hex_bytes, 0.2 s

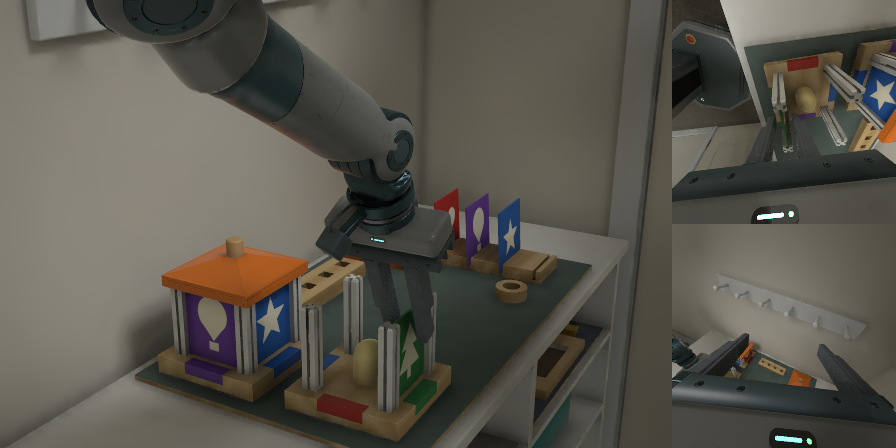R 233 -46 1244, -85 50 18, 20 0 98, 128. L 79 461 938, 19 93 32, -87 0 50, 30. Camera 577, 0 34 94, 100 1 0

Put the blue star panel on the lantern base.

8008008008008008000007F98036F9800800800C3D
